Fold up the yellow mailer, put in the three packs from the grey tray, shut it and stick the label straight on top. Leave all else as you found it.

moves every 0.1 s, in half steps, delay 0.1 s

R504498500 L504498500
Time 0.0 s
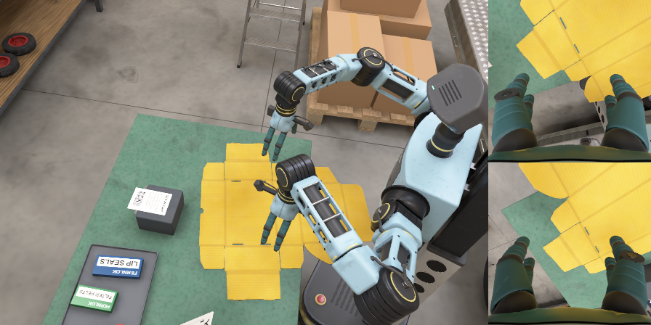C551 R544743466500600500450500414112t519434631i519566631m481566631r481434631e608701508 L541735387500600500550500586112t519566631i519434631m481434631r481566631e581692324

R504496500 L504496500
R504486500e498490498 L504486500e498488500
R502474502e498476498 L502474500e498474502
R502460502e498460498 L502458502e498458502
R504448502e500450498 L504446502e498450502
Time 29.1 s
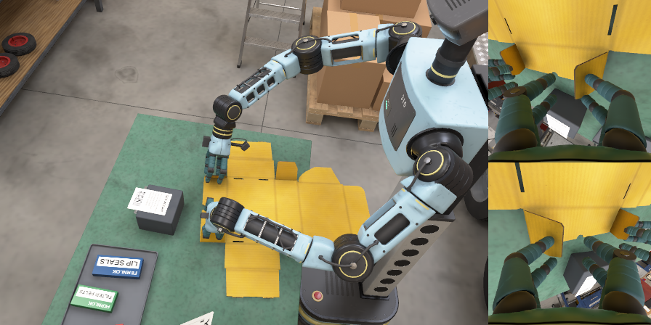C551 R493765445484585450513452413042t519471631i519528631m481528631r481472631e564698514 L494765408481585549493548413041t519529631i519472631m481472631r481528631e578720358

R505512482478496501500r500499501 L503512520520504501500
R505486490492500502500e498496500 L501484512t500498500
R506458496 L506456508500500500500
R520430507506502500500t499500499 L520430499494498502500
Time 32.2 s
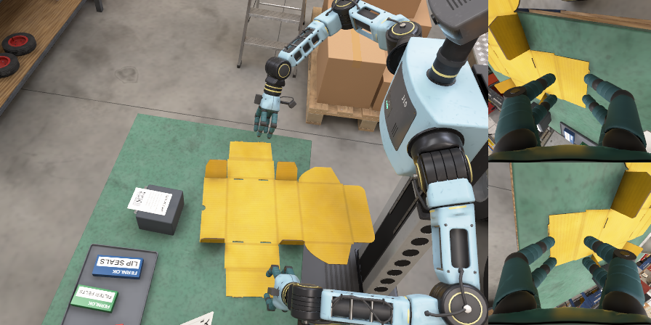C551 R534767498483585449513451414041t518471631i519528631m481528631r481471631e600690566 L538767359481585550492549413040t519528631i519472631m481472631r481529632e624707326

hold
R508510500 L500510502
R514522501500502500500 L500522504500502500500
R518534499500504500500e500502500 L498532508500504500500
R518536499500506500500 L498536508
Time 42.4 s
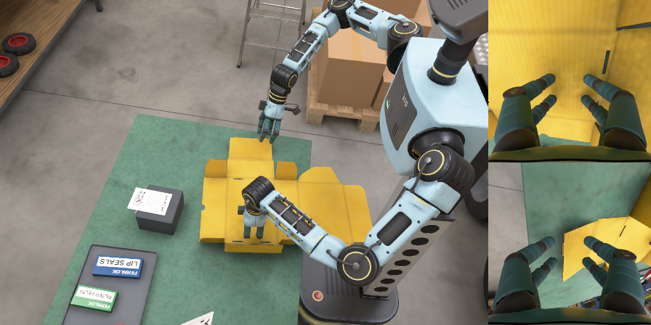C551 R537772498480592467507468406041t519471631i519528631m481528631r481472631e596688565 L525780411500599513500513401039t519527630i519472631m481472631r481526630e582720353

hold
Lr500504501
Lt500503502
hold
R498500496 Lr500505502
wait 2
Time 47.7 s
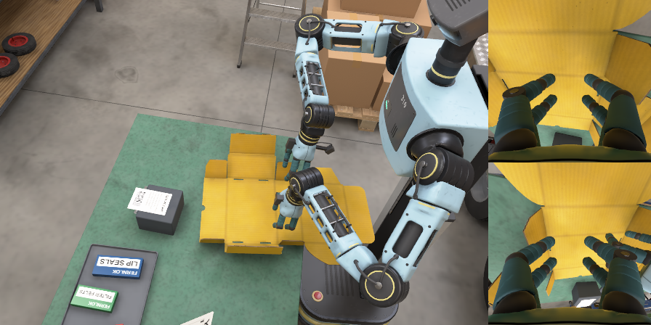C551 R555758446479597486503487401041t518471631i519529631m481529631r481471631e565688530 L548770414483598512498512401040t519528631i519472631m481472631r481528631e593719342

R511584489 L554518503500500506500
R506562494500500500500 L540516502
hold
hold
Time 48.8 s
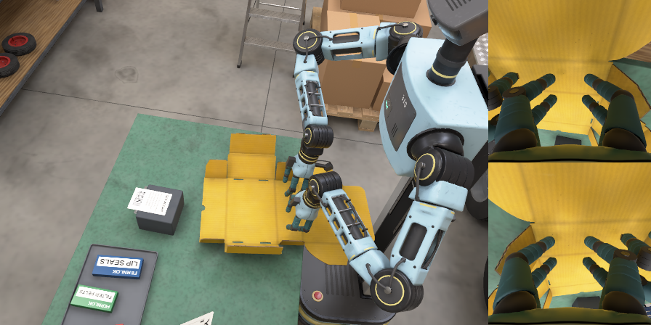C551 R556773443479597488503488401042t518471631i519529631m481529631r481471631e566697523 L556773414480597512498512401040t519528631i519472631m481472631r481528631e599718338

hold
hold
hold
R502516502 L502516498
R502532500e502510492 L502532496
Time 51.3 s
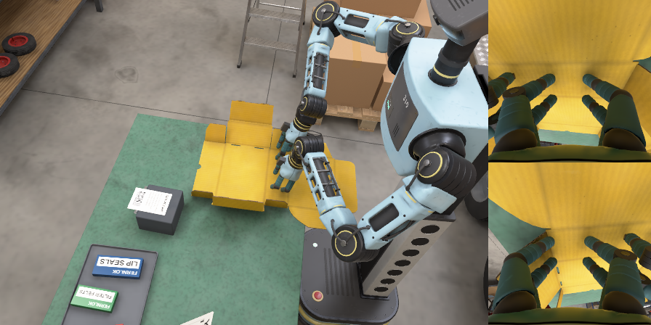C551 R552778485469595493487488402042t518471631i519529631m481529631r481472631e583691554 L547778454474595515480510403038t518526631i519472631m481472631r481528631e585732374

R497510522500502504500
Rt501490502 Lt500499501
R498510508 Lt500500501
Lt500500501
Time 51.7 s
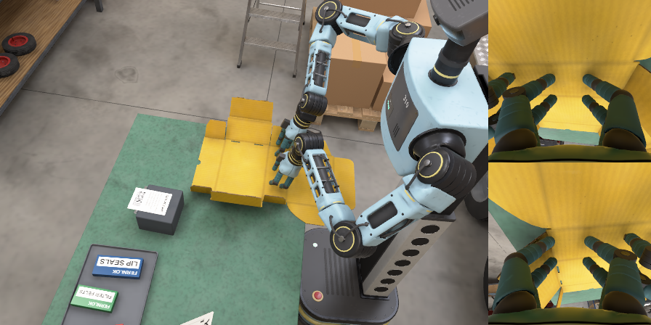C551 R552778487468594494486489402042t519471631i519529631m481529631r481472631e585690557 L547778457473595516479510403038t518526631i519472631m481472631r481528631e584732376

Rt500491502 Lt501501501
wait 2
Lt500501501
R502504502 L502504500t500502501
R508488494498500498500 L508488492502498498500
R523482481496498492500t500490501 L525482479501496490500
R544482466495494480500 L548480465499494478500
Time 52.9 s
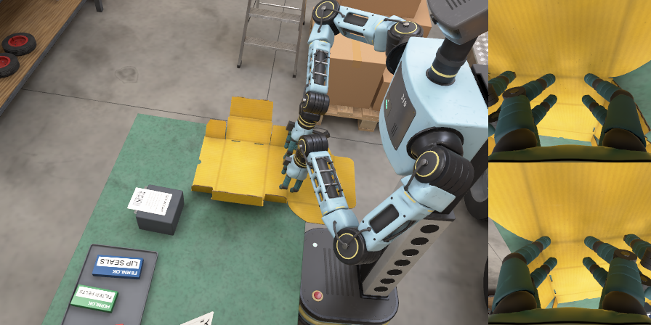C551 R560776482481598490488488402046t519467632i519529631m481529631r481472631e583690555 L556776451485598515483513402041t519529632i519472631m481472631r481528631e588733371

R520528493498500492500 L520528495
R512518503500502500500 L510518505500500500500
R509516511500504502500 L505516514500502504500
R505514520498506506500 L501514524502504506500
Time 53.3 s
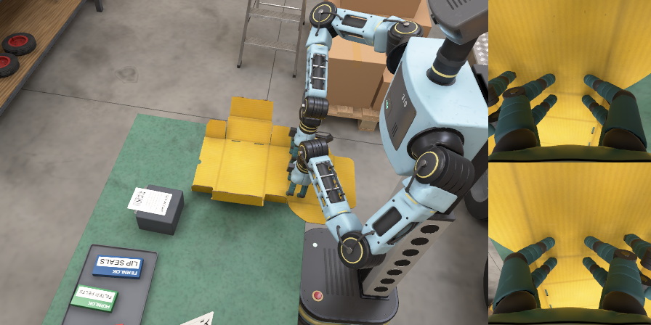C551 R564779480488599490488488401041t517472630i519529631m481529631r481472631e581691553 L560779449492599514486513402040t518528630i519472631m481472631r481528631e589734370

R496514530498506508500 L490514533504506506500t501500502
R486512537498508508500 L476514541506506506500t500497502
R468512540498508508500t502493502 L457514544508506508500
R450510537500506508500t502489503 L442514541508504508500t499491501
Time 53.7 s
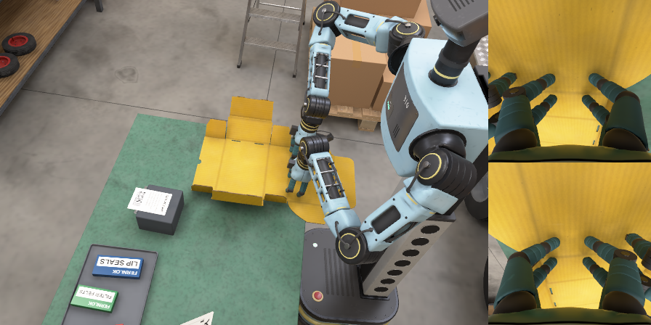C551 R564779482485598491486488402034t518479629i519529631m481529631r481472631e584691555 L560779452490599512482511402047t520535631i519472631m481472631r481528631e588734374

R434510530500506508500t501488503 L428516532507504510500t499491501
R421510522500504508500t500487503 L417514523507504510500t498492501
R413512517499504510500t500487503 L411514515507504510500
R409512515499502510500t499489503e483498485 L409514513507502510500t498498501
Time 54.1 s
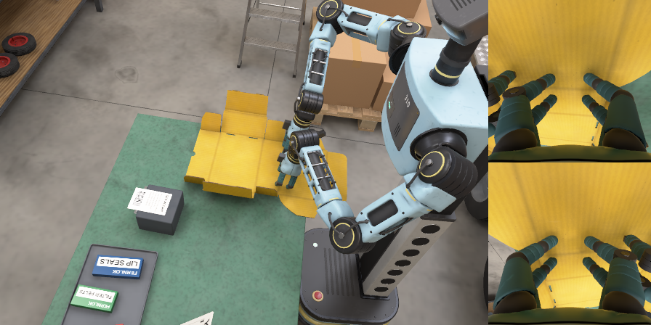C551 R556779487482598491483488402038t521475630i519529631m481529631r481472631e585689557 L550779458487598513480511403038t520526631i519472631m481472631r481528631e583732379

R411514515499500510500t498491502e481496483 L411512513t498502501
R413514515499500512500 L415512513506500508500t499505501
R421514514499500512500t498494502 L423510512506502508500t499508502
R433514514499500512500 L435510508505502510500t500510502
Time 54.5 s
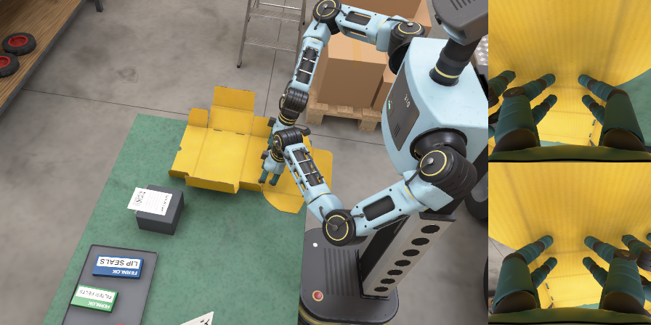C551 R543778489479598493482489402044t520469631i519529631m481529631r481472631e581688554 L536779460483597515478512403031t518519630i519472631m481472631r481528631e579729383

R449516511499500510500t498496502 L452510505t500512502
R463516510t498497502 L464510504t500513502
R476516507t497496501 L476512501502500504500t500514503
Rt498496501 Lt500515503
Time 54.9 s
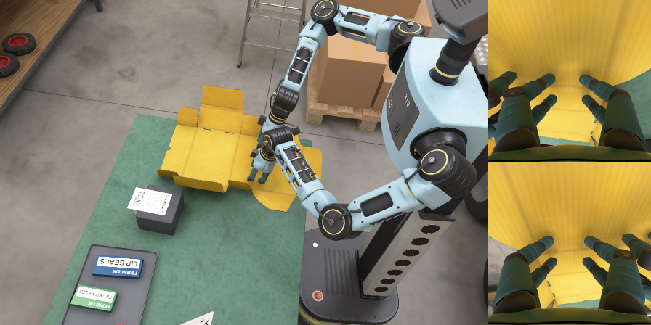C551 R535778491476597494482490402042t519471631i519529631m481529631r481472631e579688552 L528779461480596517477513403034t518522630i519472631m481472631r481528631e576727386

R488516503 Lt499515503
Lt499516502
Lt499516502
L490514495t500516502
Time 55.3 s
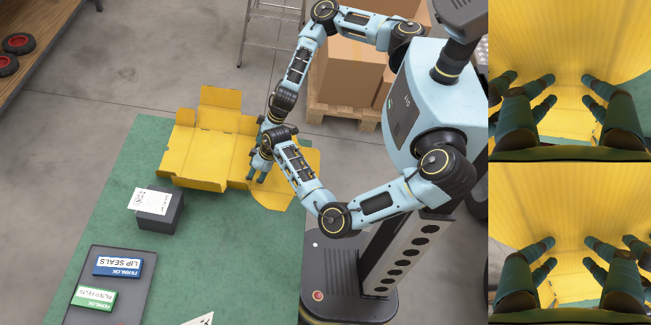C551 R534778491475597494482489402041t518472631i519529631m481529631r481472631e579688552 L527778462479596517478513403037t518525630i519472631m481472631r481528631e576727386

R488516501498498506500t499494502 Lt500516502
R484516503497498510500 L484514495502500508500t500516502
R476516503499498516500 L476514497503500512500t500516502
R462514504501498520500 L458514498505500518500t500515502
R446514507501498520500 L442516501505500518500
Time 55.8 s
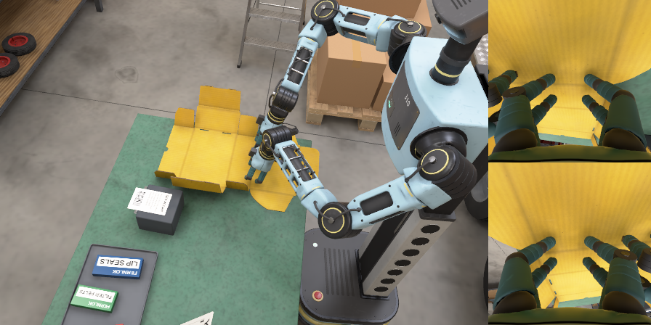C551 R533778491473596494483489402040t518473631i519529631m481529631r481472631e580688552 L526778462477596518477512403041t519529631i519472631m481472631r481528631e576727386

R429514510501500520500 L420516504505500518500
R415514513501500520500t500492502 L405516507505502518500
R407514515503500522500e483508479 L393516508505502520500t499511502
R401514514503498522500t500490502 L387516510507502520500
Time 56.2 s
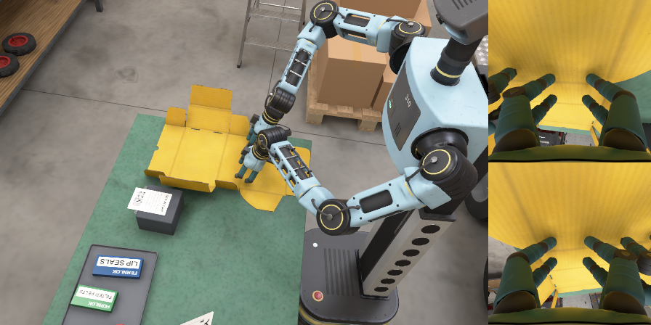C551 R524778491463593495484489402039t518474631i519529631m481529631r481472631e578689550 L517778463468593519477511403043t519531631i519472631m481472631r481528631e574725388

R397514516503500522500t500490502 L383516509507500520500t499509501
R395514516503500520500t501489501 L381516507507500520500t500508501
R399514516503500520500 L385516508507500520500t500507501
R405514517503500520500t501490501 L391516508507502520500t500506501
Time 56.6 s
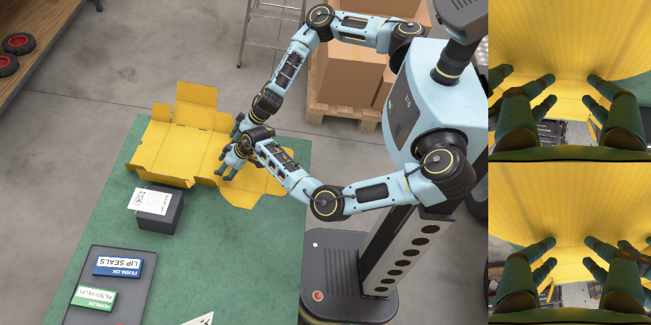C551 R508777493453588498485489402040t518473631i519529631m481529631r481472631e574690545 L499777465458589520476511404045t518533631i519472631m481472631r481528631e569720396

R417514513503498520500 L405516507507502520500t501505501
R429514512501498520500 L420516506507500520500
R445514509501500520500 L438516503507500520500t501504502
R459516510501500520500t501494502 L456516502507500518500
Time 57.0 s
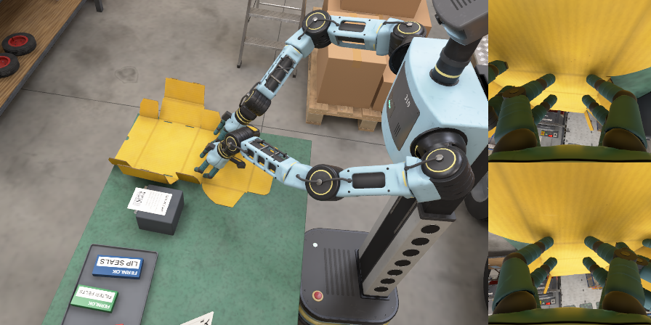C551 R495777495445583499486490401044t518469631i519529631m481529631r481472631e572692540 L483777466449583523474510404043t518531631i519472631m481472631r481528631e567712406

R474516507501500516500t501495502 L472516498505500514500t501504502
R484514505t501496502 L484514499
R488508503t501496501e500500500 L490508499t501504501
R492500504t501497501 L494498498
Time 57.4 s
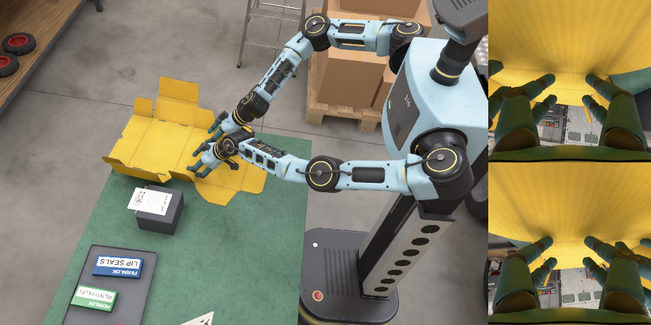C551 R491777495438578501487491401044t518469632i519529631m481529631r481472631e572694539 L478777467442578524473509404042t518530632i519472631m481472631r481528631e567711410

R500484502t501498501 L500484496t501503500
R510470501 L510470495
R514468497t500499500 L514468495t501501499
Rt499504499 Lt500497499
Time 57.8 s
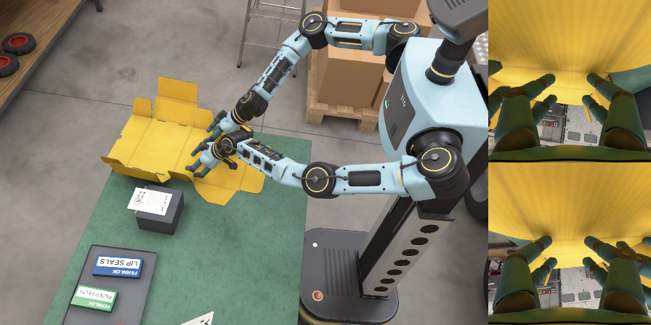C551 R490775496438578500487490401046t519467633i519529631m481529631r481472631e572692541 L477775467443578524474510404045t519533632i519472631m481472631r481528631e566713405

Lt499496499
Rt500504499 L504496498
Rt500502499
Lt500499500
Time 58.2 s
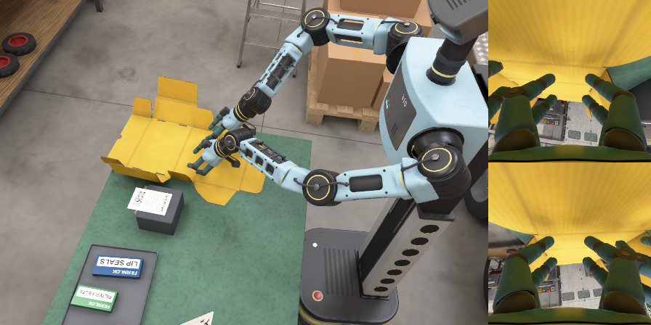C551 R492772496437578500487490401042t519471632i519529631m481529631r481472631e573691543 L479772467442578525473510404042t519530631i519472631m481472631r481528631e566714402

hold
R504498498 L504498496
R504498496 L506498494
hold
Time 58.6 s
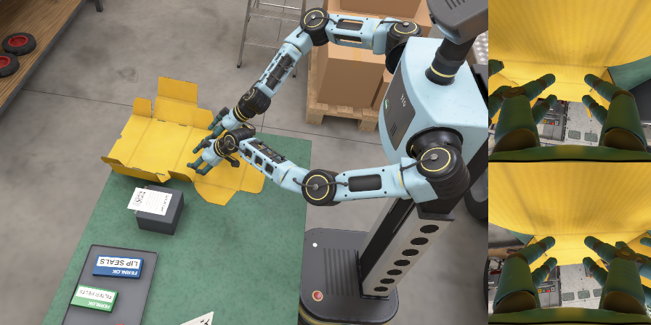C551 R491772496437578500487490401041t519472631i519529631m481529631r481472631e573691543 L479772467442578525473510404041t519529631i519472631m481472631r481528631e566714402

hold
hold
L502498498
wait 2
R514484497500498496500 L516480495498500496500
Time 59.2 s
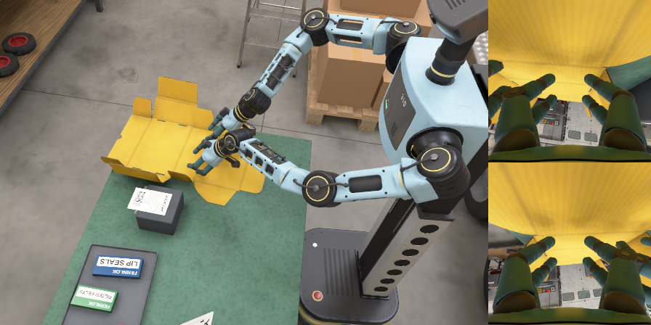C551 R491772495437578500487490401041t519472631i519529631m481529631r481472631e573691542 L479772466442578525473510404041t519529631i519472631m481472631r481528631e566715401

R524468495500498492500 L530460494497498490500
R538448492499496488500 L547436489495494484500
R547436491499496484500 L561424485493492480500
R559428489497496482500 L575418478491492477500
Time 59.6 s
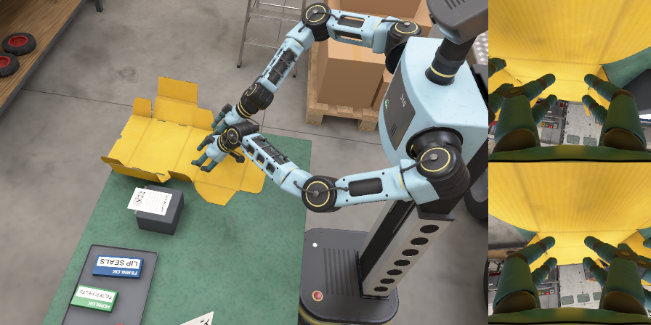C551 R495767495441581499488490401041t519472631i519529631m481529631r481472631e574688545 L484766465446581522476510404041t519529631i519472631m481472631r481528631e566715398

R569426492497494478500e520450533 L588420473491492475500
R581428492497494476500e524452533 L598430463491492473500
R589436493497492474500e528452536 L605440456489490473500
R597444493497494474500 L609450450489490473500e502506458
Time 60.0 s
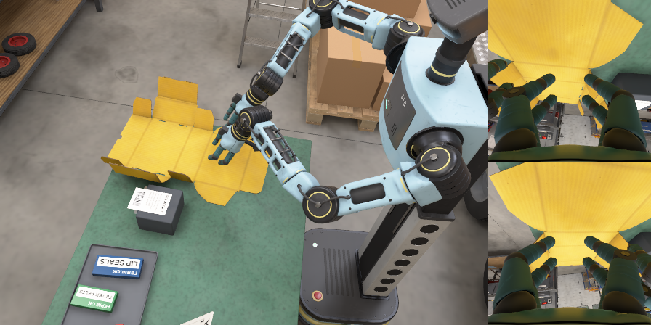C551 R507755494451587496490490401041t519472631i519529631m481529631r481472631e577680551 L499753461457589516481509402041t519529631i519472631m481472631r481528631e566716390

R600452496497494474500 L611456448489492473500
R602456496497494474500 L611460448489492473500
R602458498498492472500 L613462448489492473500
R600460498498492472500 L611460450489492473500e498492464
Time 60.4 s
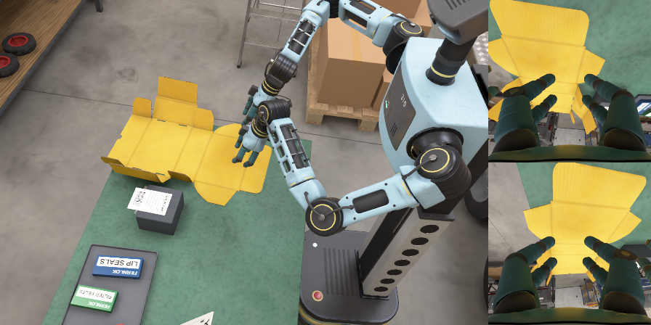C551 R524747493463593493492489401041t519472631i519529631m481529631r481472631e583674557 L517746453469594510487506401041t519529631i519472631m481472631r481528631e567717383

R598462497497492474500 L607460450489492475500e486474455
R588466497499494476500 L599464453491492475500e479460453
R576472496499496480500 L584470459491492479500e480460459
R550480497499496486500 L558480471e485470473
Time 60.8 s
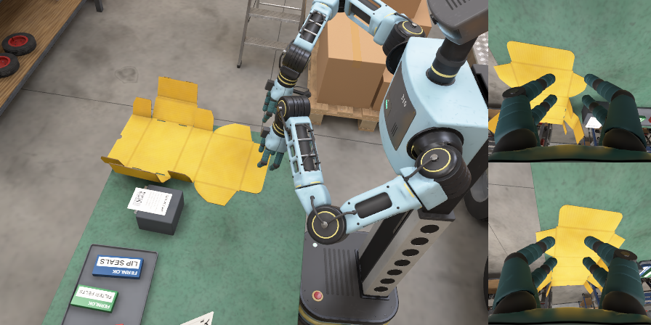C551 R539741493477597491495489401041t519472631i519529631m481529631r481472631e590672562 L535739445480598504492503400041t519529631i519472631m481472631r481528631e566715376

L531490484497498490500
R510496499
hold
hold
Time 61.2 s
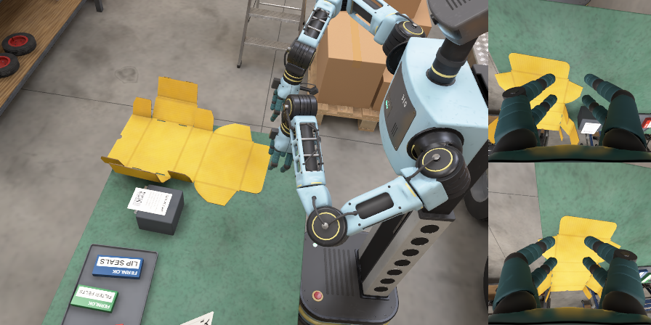C551 R544740493481598490496489401041t519472631i519529631m481529631r481472631e592671563 L540738442485599502494501400041t519529631i519472631m481472631r481528631e565711372

hold
hold
hold
B497494501
B491485503
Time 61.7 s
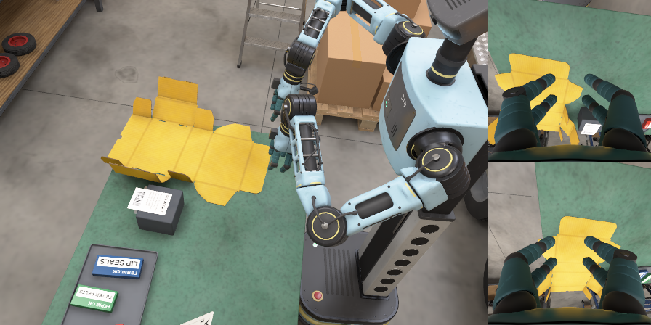C551 R544740493482598490496489401041t519472631i519529631m481529631r481472631e592671563 L540738442486599502494501400041t519529631i519472631m481472631r481528631e564711372

B484473505
B478463506
B473454508
B469448509
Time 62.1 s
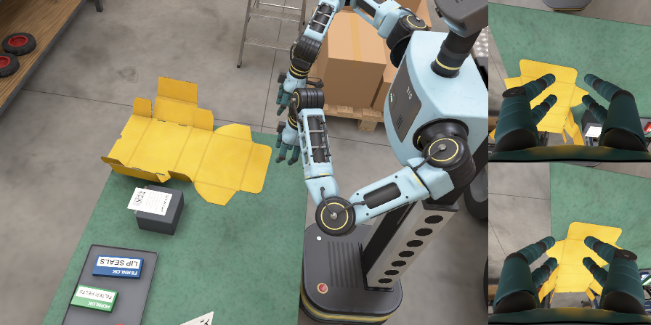C551 R551740503482598490497489401041t519472631i519529631m481529631r481472631e597671572 L548738452486599502495502400041t519529631i519472631m481472631r481528631e572711381

B466444510
B465442510
B466443511
B468446510
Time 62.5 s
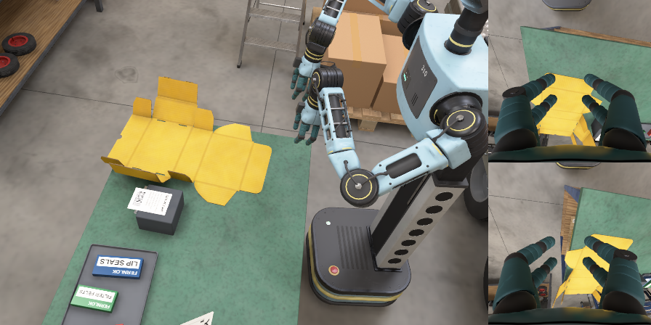C551 R565740523482598489500489401041t519472631i519529631m481529631r481472631e608671592 L563738472486599502498501400041t519529631i519472631m481472631r481528631e588711400

B471451509
B476458507
B481468505
L499502494500500500500 B488479503
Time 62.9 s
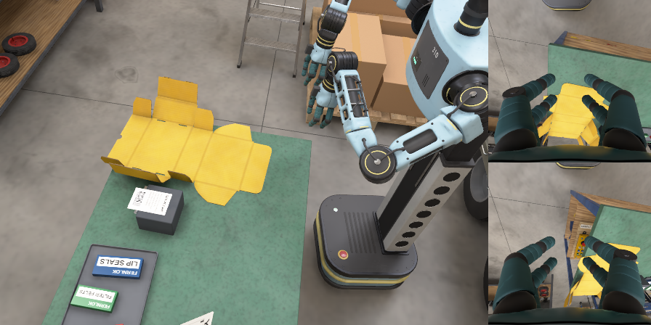C551 R575740540482598488502488401041t519472631i519529631m481529631r481472631e617671611 L575737489486599501500501400041t519529631i519472631m481472631r481528631e602711418

B494491502
B499496504
B500494510
L502498498 B500488518
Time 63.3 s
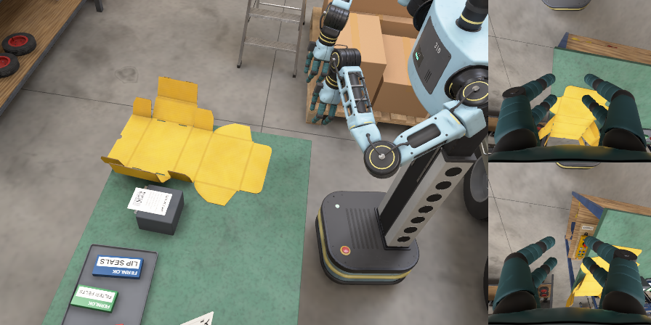C551 R577740542483598489503489401041t519472631i519529631m481529631r481472631e619671616 L577738491486599501501501400041t519529631i519472631m481472631r481528631e606711423

B500483525
B500477532
B500472540
B500467548
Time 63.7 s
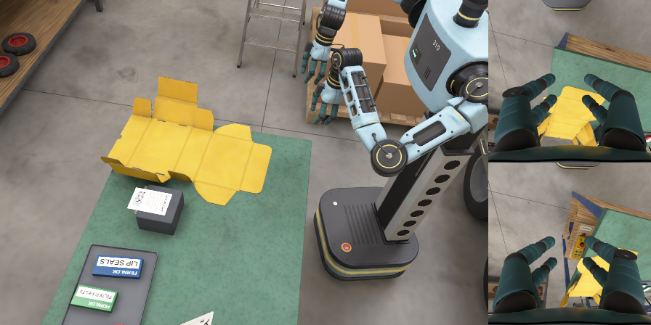C551 R574740542483598487511489401041t519472631i519529631m481529631r481472631e612671619 L578737492486599500509501400041t519529631i519472631m481472631r481528631e611711426

B501463554
B501458560
B502454566
B502451571
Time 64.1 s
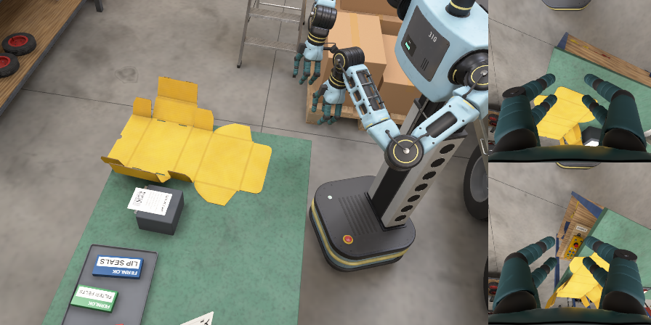C551 R568740541486598485526489404041t519472631i519529631m481529631r481472631e594671622 L580738491486599498525501403041t519529631i519472631m481472631r481528631e623711431

B502448575
B502445579
B503443583
B503441585
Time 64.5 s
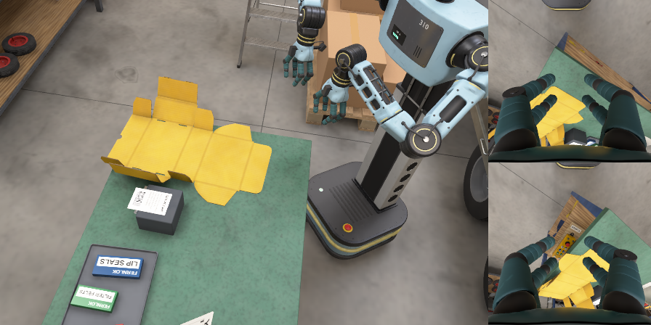C551 R560740538489598482547489412041t519472631i519529631m481529631r481472631e569671623 L582738492487599494545501411041t519529631i519472631m481472631r481528631e637711442

B503440587
B503439588
B504438589
B503438589
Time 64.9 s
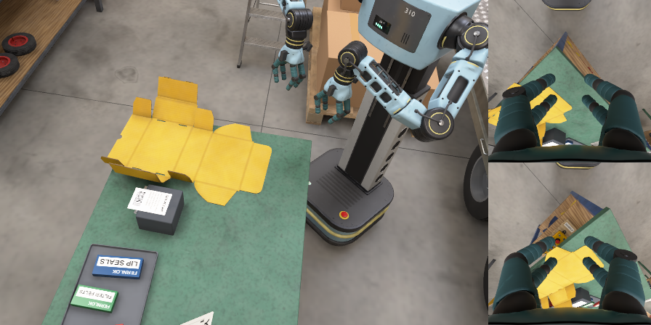C551 R552740532494598480567489426041t519472631i519529631m481529631r481472631e540671617 L585738493489599491566501425041t519529631i519472631m481472631r481528631e650711458

B503439588
B503441586
B503442584
B503444581
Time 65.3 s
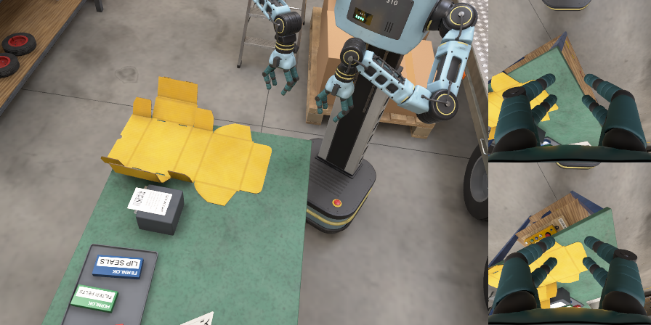C551 R546740524499598479583489445041t519472631i519529631m481529631r481472631e513671603 L587738495491599489582501443041t519529631i519472631m481472631r481528631e659711478

B503446578
B502449573
B501453568
B501457562
